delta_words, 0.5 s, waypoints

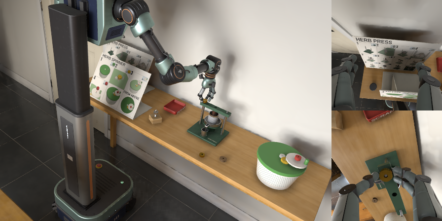R 322 889 1485, 0 100 1, 80 0 60, 31, tips 0 -26 145, 12 22 146, -12 23 147. L -270 700 1923, 28 87 41, 82 0 -57, 126, tips 0 75 145, 12 -74 147, -12 -74 147. Base. Camera 1862, 6 55 83, 100 -10 0

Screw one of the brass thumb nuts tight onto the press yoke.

R right 0 ccw 10 close 5t500506501i500497500m500496500 L right 0 B500501500
